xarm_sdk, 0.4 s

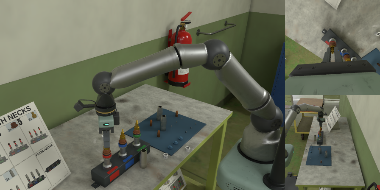R 438 477 972, 0 0 -100, 73 -69 0, 11. Base. Camera -137 1036 1525, 55 -72 -42, -79 -61 2
arm.set_servo_cartesian([438.4, 477.3, 971.8, -179.8, 0.0, 46.7])
arm.set_gripper_position(84)
base.move(0.0, 0.0, 0.0)

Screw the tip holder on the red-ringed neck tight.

arm.set_servo_cartesian([439.7, 477.7, 971.9, -180.0, -0.1, -3.6])
arm.set_gripper_position(2)
base.move(0.0, -0.2, 0.0)
